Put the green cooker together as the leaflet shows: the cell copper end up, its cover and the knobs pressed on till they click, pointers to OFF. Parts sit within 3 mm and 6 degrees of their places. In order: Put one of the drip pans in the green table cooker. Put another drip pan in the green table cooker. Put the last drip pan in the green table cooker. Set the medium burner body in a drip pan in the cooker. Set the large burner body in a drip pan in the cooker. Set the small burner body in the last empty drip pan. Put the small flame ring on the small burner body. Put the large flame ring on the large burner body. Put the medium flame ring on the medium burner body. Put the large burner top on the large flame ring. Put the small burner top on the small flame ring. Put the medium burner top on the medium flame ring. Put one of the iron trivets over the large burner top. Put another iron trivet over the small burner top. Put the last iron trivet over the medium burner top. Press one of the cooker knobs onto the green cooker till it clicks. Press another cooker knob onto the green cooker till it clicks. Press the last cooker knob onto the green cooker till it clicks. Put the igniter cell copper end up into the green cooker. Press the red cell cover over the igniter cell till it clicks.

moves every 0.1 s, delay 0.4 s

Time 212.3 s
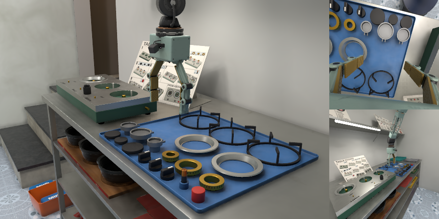C518 R506584509498600502439498579153e424417495

R524523466499501498500
R516523478
R508518490
R503510497
hold
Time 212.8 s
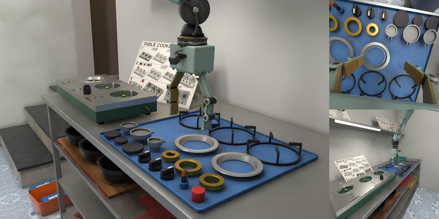C518 R523590486498600502443498582153e434429481

R500500501
hold
hold
hold
R499500500
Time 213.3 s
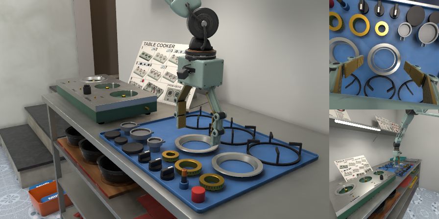C518 R527598480500600501443499582153e438435477

hold
hold
hold
R500507499
R500513499
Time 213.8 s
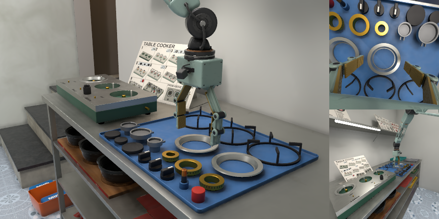C518 R527598480500600501443499582153e438435478

R500517499
R500514500500501500500
R500508500
hold
hold
R500500500500500500477
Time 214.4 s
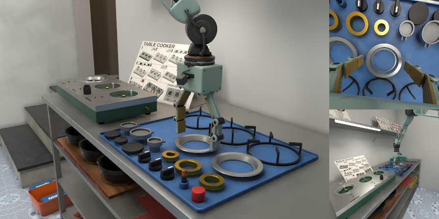C518 R527603480500600501444499583153e440439477

hold
hold
hold
hold
hold
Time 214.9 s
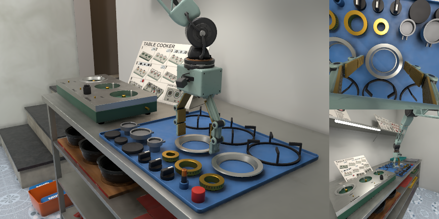C518 R527604480500600501444499583147e440439477

R499490502
R496479505
R489471515
R481472527
R474475537
R470478542
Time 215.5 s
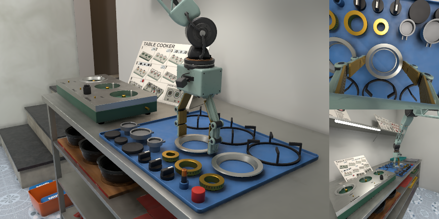C518 R527603480500600501444499583140e440438478

R469484544
R468486544
R468488545
R468489545
R468491545
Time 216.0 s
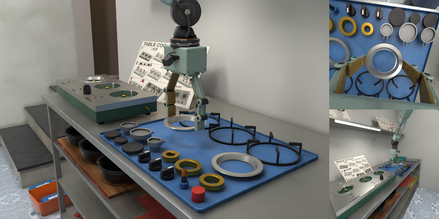C518 R515589497502600500444501583140e428420489

R468492545
R467492546
R467493546
R467493545
R468493545501501502500
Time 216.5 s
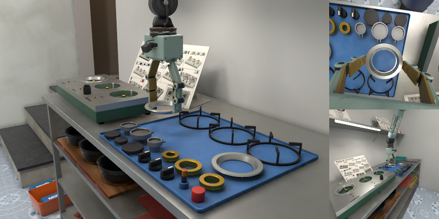C518 R498583520501600500444501583140e418411504

R468493545
R468493546
R467493545
R468493545
R468492545
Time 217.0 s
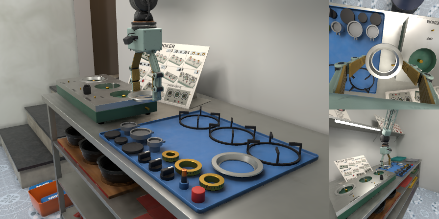C518 R482580541501600500444501583140e409405515

R467493546
R467494546500500501500
R468495545
R468495545
R468495545
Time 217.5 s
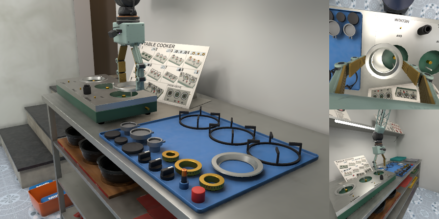C518 R465576564501600500445500583140e398400529

R468498546
R469501545
R472505540
R477509532
R487513519
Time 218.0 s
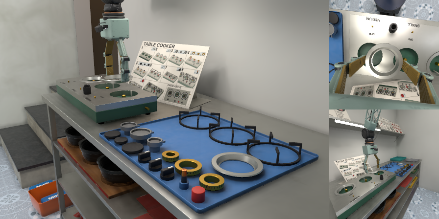C518 R446573590501600499445501584140e384398545

R495514508
R500509500
R501503499
hold
hold
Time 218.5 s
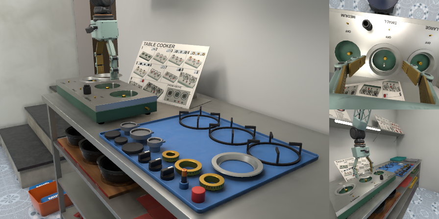C518 R434577607501600499445501583140e380402555

R500507500500501500500
R500513500
R500514500
R500510500
R500509500
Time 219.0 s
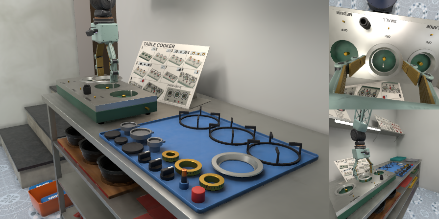C518 R434579607500600500445500583140e381402555

R500510500
R500506500
hold
hold
hold
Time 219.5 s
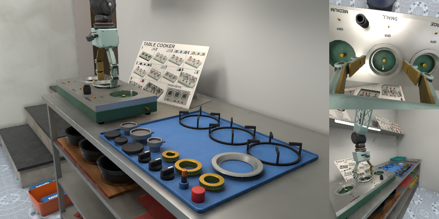C518 R434585606500600500446500584140e384406558

R500500500500500500513
hold
hold
hold
hold
hold
